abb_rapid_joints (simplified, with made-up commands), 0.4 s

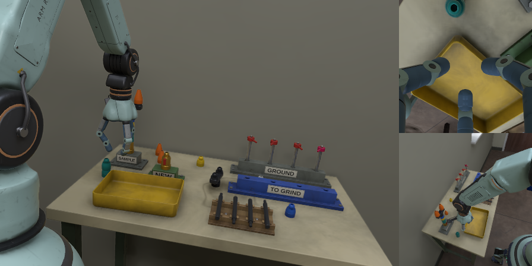R joints 8 19 119 1 36 68, 406 -58 119, 1 0 -100, 23 -97 0, 40, tips 0 -28 147, 24 14 146, -24 14 146. Torso joints 304. Base. Camera -429 -356 469, 95 8 -31, 11 -99 10
MoveAbsJ [7.9,18.7,119.5,1.2,35.6,67.7], v10, fine, tool0;
g_MoveTo 39.6;
Set_thumb [0.0,-28.0,146.8];
Set_index [23.9,14.2,146.5];
Set_middle [-23.9,13.7,146.5];
Set_torso [303.6];
Set_base [0.0,0.0,0.0];

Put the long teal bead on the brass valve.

MoveAbsJ [4.6,20.6,117.7,0.6,35.4,54.0], v80, fine, tool0;
g_MoveTo 39.7;
Set_thumb [0.0,-28.0,146.9];
Set_index [23.7,14.2,146.5];
Set_middle [-24.1,13.7,146.4];
